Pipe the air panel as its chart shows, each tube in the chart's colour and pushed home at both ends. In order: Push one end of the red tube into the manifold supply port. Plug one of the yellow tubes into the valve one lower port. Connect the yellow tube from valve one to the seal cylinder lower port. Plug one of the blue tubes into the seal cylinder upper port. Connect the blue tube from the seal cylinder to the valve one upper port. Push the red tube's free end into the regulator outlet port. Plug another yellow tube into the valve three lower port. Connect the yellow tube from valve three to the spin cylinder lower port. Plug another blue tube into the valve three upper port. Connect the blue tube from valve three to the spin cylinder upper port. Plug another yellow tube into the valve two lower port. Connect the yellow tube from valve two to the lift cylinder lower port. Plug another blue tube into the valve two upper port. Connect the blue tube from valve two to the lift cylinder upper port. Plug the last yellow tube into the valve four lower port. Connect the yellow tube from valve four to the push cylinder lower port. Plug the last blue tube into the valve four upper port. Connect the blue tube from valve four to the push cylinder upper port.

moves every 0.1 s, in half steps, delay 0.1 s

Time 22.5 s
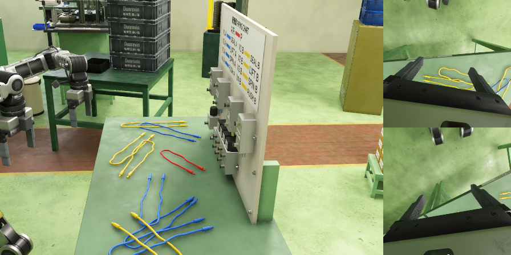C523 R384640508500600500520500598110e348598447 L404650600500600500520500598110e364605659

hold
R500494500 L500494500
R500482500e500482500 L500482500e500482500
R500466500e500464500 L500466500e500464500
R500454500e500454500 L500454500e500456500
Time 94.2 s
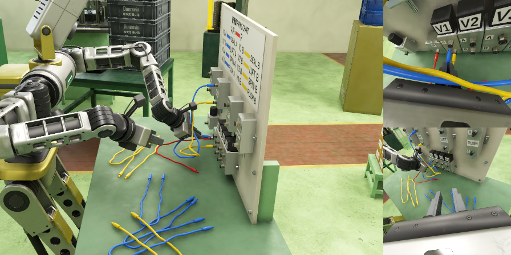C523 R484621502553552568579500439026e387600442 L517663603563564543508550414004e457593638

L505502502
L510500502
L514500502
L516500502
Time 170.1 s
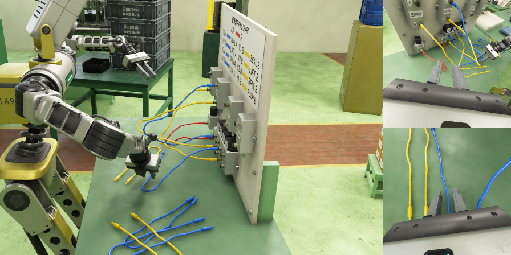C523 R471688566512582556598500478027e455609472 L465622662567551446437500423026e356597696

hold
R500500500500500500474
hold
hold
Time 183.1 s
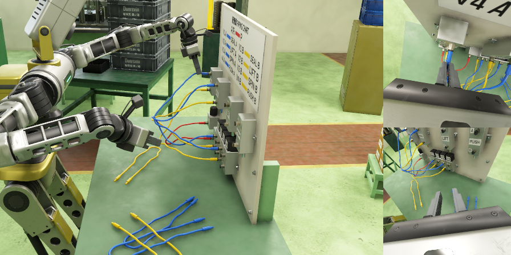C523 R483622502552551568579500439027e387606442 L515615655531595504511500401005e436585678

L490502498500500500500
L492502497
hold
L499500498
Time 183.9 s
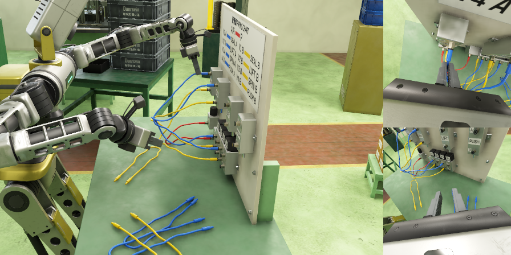C523 R483622503552552568579500439027e387606442 L515615655531595504512500401005e435585679

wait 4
L500500500500500500521
hold
hold
hold
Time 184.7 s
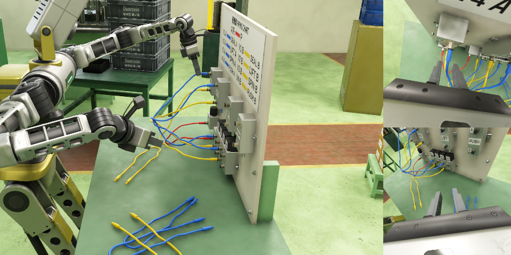C523 R483622502552552568579500439027e387606442 L515615655531595504511500401026e435585679

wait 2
L496484500
L486458498
L474444481499510498500
L462450456499528498500
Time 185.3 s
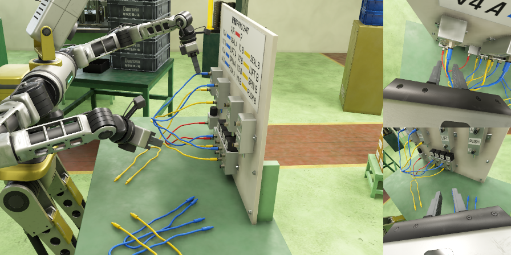C523 R484622503552552568579500439027e387606442 L513611655531595504512500401026e434584679

L458480431502544499500
L460518411501558497500
L460546397499566498500
L461556395497570499500
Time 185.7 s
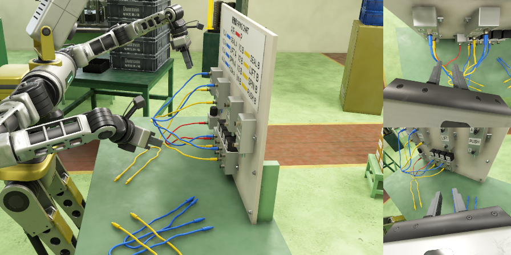C523 R483622502552552568579500439027e387606442 L505607641532595494481501402026e432583681

L459562395497570499500
L458568398497566499500
L459574400497564499500
L461576404497564499500e523532483
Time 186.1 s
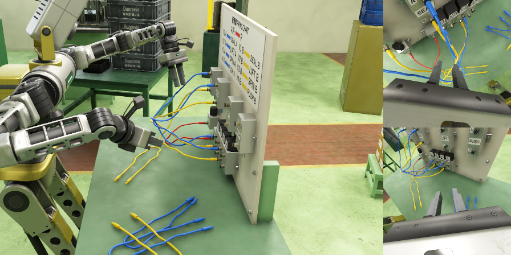C523 R483622503552552568579500439027e387606442 L495620618526594478435500424026e434590680

L461578408497562499500
L461582410497560499500
L461586414496558500500
L462586416496556500500
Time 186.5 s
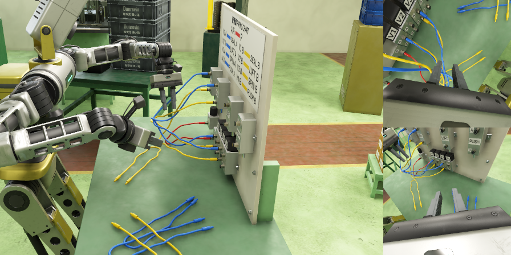C523 R483622503552552568579500439027e387606442 L487637598513593467407500462026e440598675

L464588420497554499500
L465592422497554499500
L466592425497550499500
L468594429498546501500
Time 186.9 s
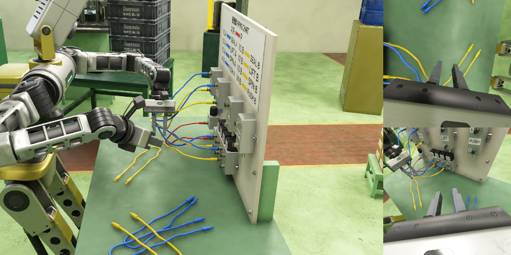C523 R483622502552552568579500439027e387606442 L478657580498593462400500504026e447610665

L474586442498536501500
L483572462498520501500
L491548480
L497522493
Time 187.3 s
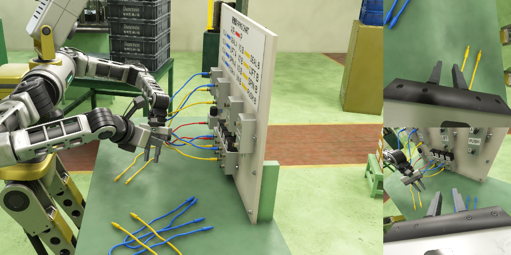C523 R483622502552552568579500439027e387606442 L473675567488592463405499530026e450620654

hold
hold
hold
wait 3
L481508502500502500500
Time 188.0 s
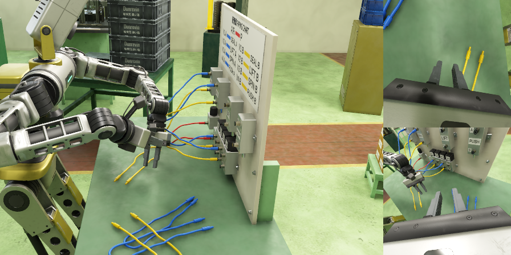C523 R483622503552552568579500439027e387606442 L472678566488592463405499530026e450621653

L460516503
L444522501500502500500
L439526501499504498500e491506515
L448532502e492510510
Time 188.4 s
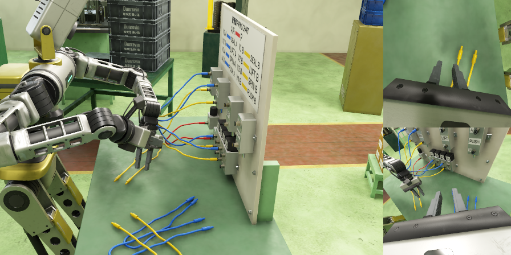C523 R483622503552552568579500439027e387606442 L463682567487592463405500532026e449623655

L461534500500502500500
L478534499
L493528499
L499516498
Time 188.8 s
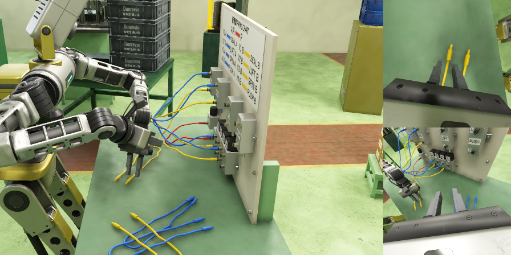C523 R483622502552552568579500439027e387606442 L456689567487592463406500533026e447626657

hold
hold
L500502500500500500474
hold
hold
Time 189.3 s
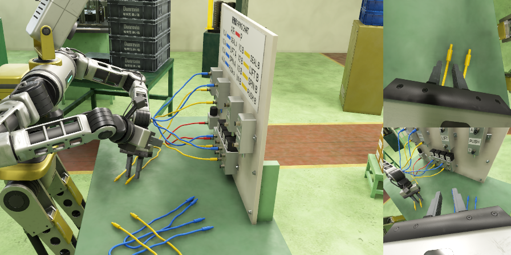C523 R483622503552552568579500439027e387606442 L456690567487592463406500533026e447627656

L504502498
hold
hold
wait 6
L506474504500498500500
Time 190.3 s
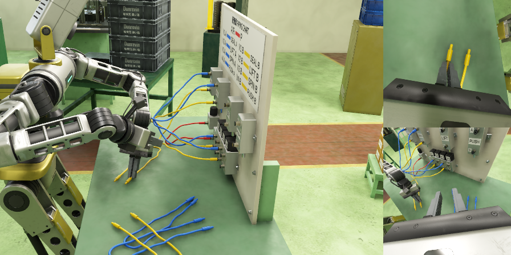C523 R483622503552552568579500439027e387606442 L455690567487592463406500533005e447627656

L513444509500492500500
L531432515500470500500
L548436518500446500500
L557448518500434500500
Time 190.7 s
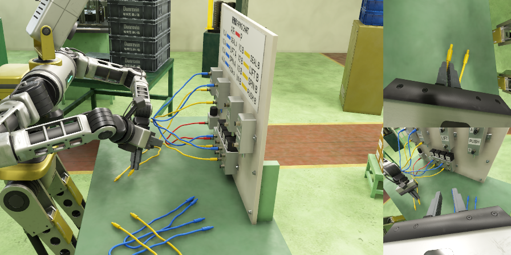C523 R483622502552552568579500439027e387606442 L459680568491592462403500523005e447623659

L558460517500432500500
L560464517500430500500
L560464517500430500500
L559464519500430500500
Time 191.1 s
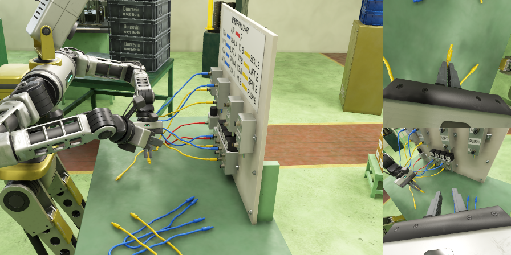C523 R483622503552552568579500439027e387606442 L472671572510592462404500473005e446618663

L559464519500430500500
L560464521500430500500
L560466521502430499500
L561468523502430499500
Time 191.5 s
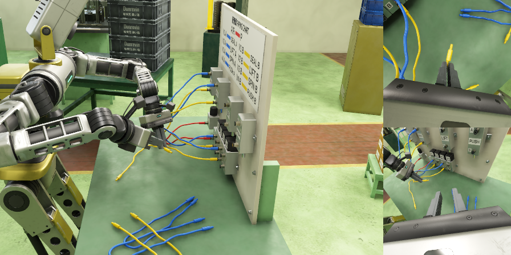C523 R483622503552552568579500439027e387606442 L485663577528592473431499428005e448615661

L564468526499430498500
L573472531499430498500e518478468
L581482534500432500500e518480463
L584508535500444500500
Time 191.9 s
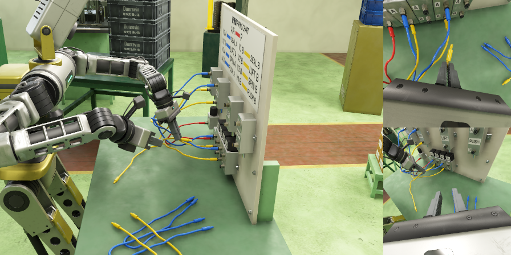C523 R483622503552552568579500439027e387606442 L497657581538592488470500404005e452611654

L581536534500458500500
L555560525500476500500
L525572513499490498500
L503572503501496497500
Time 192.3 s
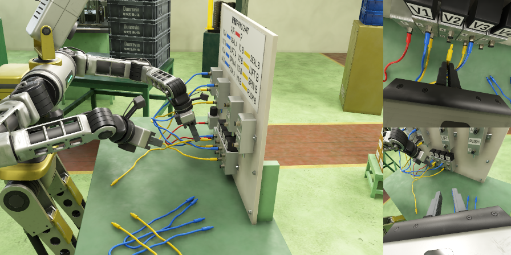C523 R484622503552552568579500439027e387606442 L515662589538592504510500400004e454613647

L496560500
L496536500
hold
hold
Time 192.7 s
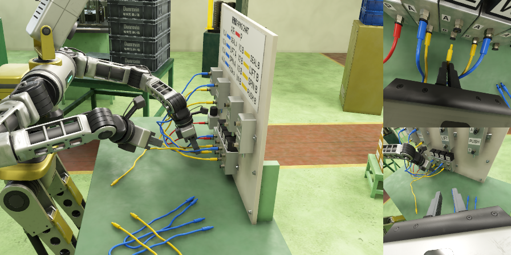C523 R483622502552552568579500439027e387606442 L516674589539592505512500401004e453619646

hold
hold
hold
hold
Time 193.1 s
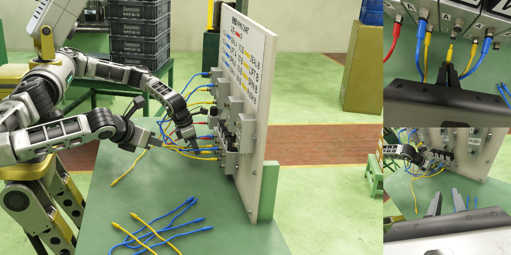C523 R483622502552552568579500439027e387606442 L516674589539592505512500401004e453619646

hold
hold
L509500500499502498500
L517500503
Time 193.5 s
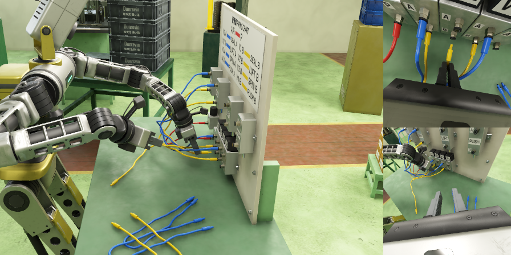C523 R483622503552552568579500439027e387606442 L516674589539592505512500401004e453619646

L517500503
L515500500
L515498500
L517498503501500497500
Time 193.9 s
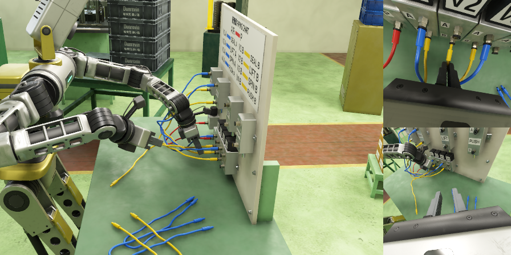C523 R483622503552552568579500439027e387606442 L519674590540592504511500401004e454619645

hold
hold
hold
hold
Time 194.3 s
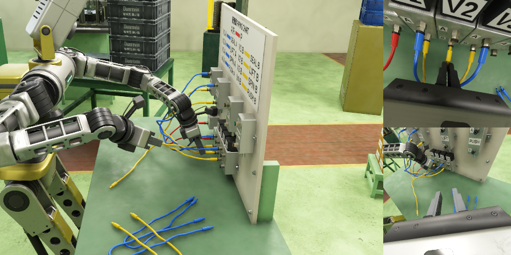C523 R483622502552552568579500439027e387606442 L520674590540592504510500401004e454618644

hold
hold
hold
hold
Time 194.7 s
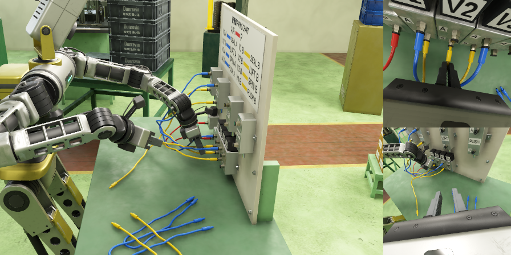C523 R483622502552552568579500439027e387606442 L520674590540592504510500401004e454618644

hold
hold
L517500508500498496500
L526500510501498493500
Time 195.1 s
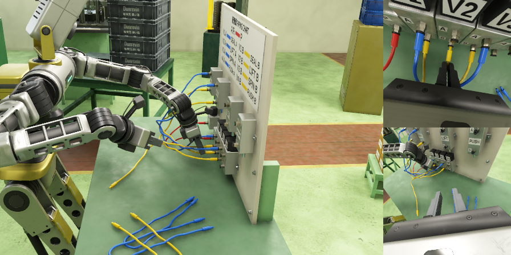C523 R483622502552552568579500439027e387606442 L520674590540592504510500401004e454618644

L534498511
L540496515502498490500
L542494516
L540496515501498488500
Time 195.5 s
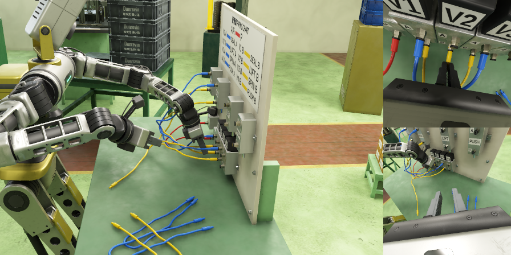C523 R483622502552551568579500439027e387606442 L523675590540591504510500401004e454618642

L541496517
hold
hold
L538496516
L525496511500498491500
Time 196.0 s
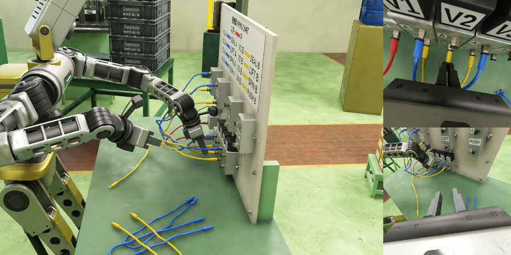C523 R483622502552551568579500439027e387606442 L523675590540592504510500400004e454618642

L511498504500498496500
L498500501499498498500
L488500497500500500500
L490500498
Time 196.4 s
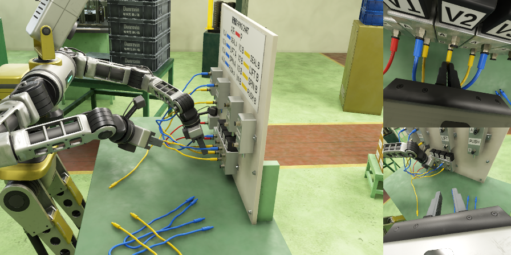C523 R484622502552552568579500439027e387606442 L522674590540592504511500401004e454618643

L495500498
L497500499
L502500499500500500500
hold
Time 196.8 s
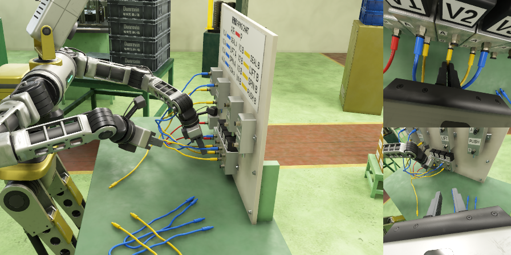C523 R484622503552552568579500439027e387606442 L522674590540592504510500401004e454618644

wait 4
L500500500
hold
hold
L500500500500500500521
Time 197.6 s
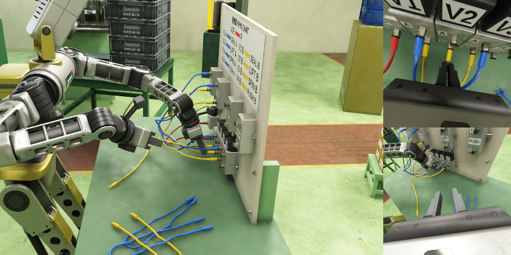C523 R483622503552552568579500439027e387606442 L522674590540592504510500401004e454618643

hold
L500498500
hold
hold
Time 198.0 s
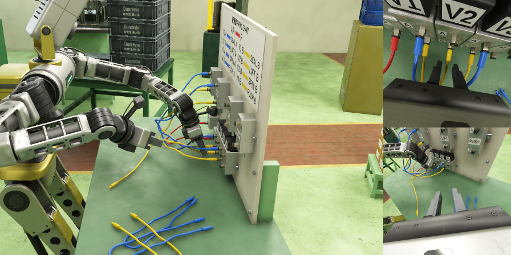C523 R483622503552552568579500439027e387606442 L522674590540592504510500401025e454618643

hold
L493484499
L481460497
L472432495500502500500
L467412491500508500500
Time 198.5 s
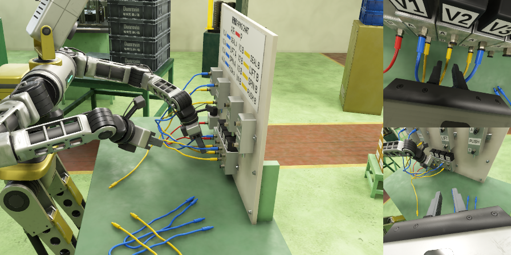C523 R483622502552552568579500439027e387606442 L520670590540591504510500401025e454617645

L465404481500522500500
L464408470500538500500
L462432465501552502500
L462470465501562502500
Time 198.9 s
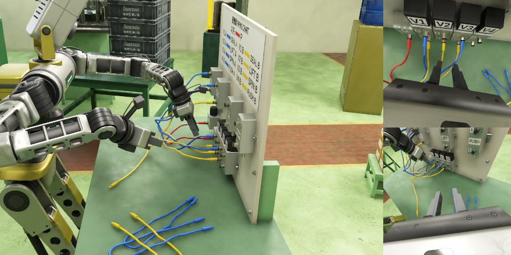C523 R483622503552552568579500439027e387606442 L512650586541591497494500400025e454608649

L462502465500568500500
L460520465500570500500
L456530465500570500500
L452534467500568500500
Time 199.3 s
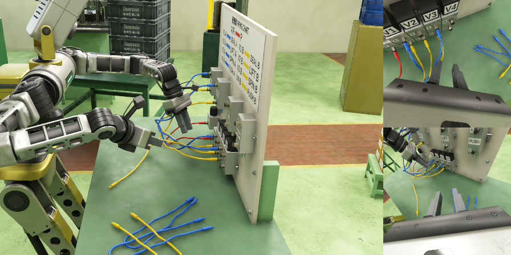C523 R483622503552552568579500439027e387606442 L504648578535591479447500415025e453608654

L446536467499568503500
L441538467501570502500
L434540466500570500500
L427540465500570500500
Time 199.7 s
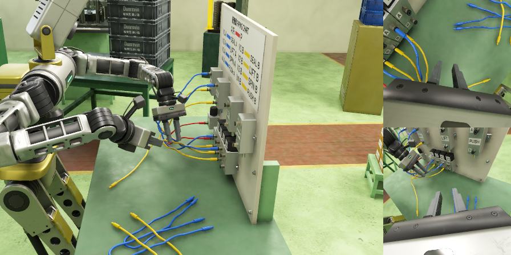C523 R483622503552552568579500439027e387606442 L492656571519592465412500453025e451613655

L420540464500570500500
L415542464500570500500
L412544465498568501500
L412546465500568500500
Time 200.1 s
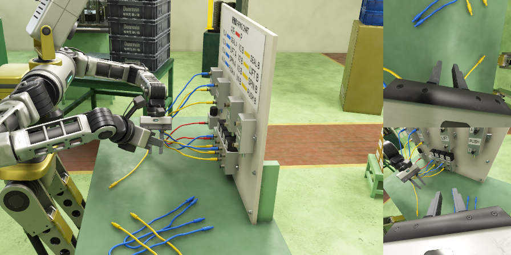C523 R483622503552552568579500439027e387606442 L475665563499592460400500504025e451619653

L432546467500558500500
L465546472500540500500
L492536482500520500500
L500518491500508500500
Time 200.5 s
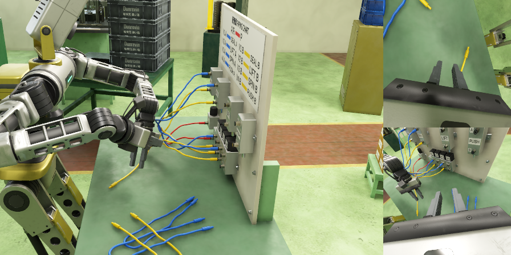C523 R483622502552552568579500439027e387606442 L461675556482591464410500544025e451625646

hold
hold
hold
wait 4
L482506508
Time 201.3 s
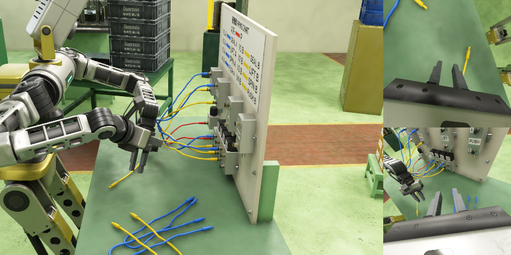C523 R483622503552552568579500439027e387606442 L461677555481591464412500547025e452626644

L463514515
L451518518501498502500
L449518519
L451516518
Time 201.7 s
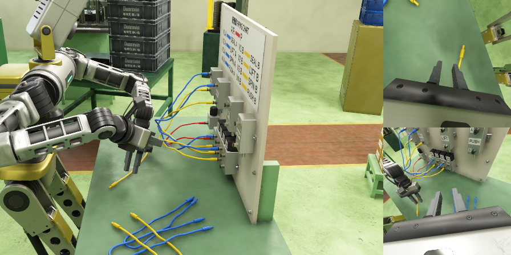C523 R483622503552552568579500439027e387606442 L454680558481591464412500547025e450627648

L458514514498500501500
L475508509
hold
hold
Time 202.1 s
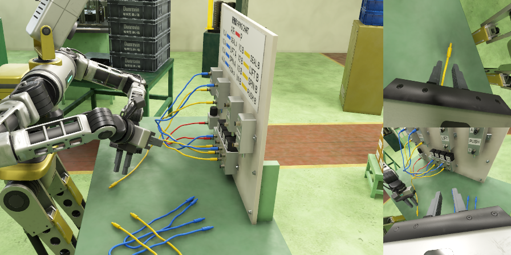C523 R483622503552552568579500439027e387606442 L446682561481591463411500546025e447630653

hold
hold
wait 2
L497516493
L495532485502500499500
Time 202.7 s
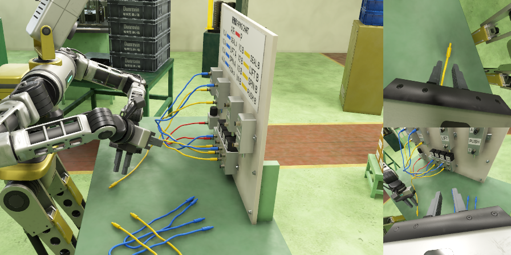C523 R483622503552552568579500439027e387606442 L446683561481591464411500546025e447630653

L493538485
L497532493
L499518498
L500506500
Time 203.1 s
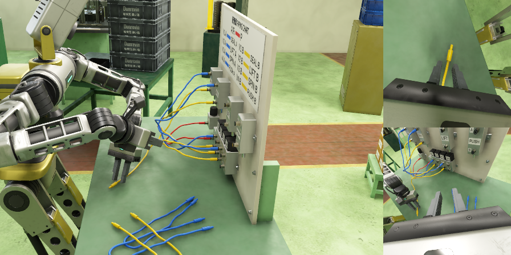C523 R483622503552552568579500439027e387606442 L445690559481591464411499547025e446633650

hold
L500502500500500500475
hold
hold
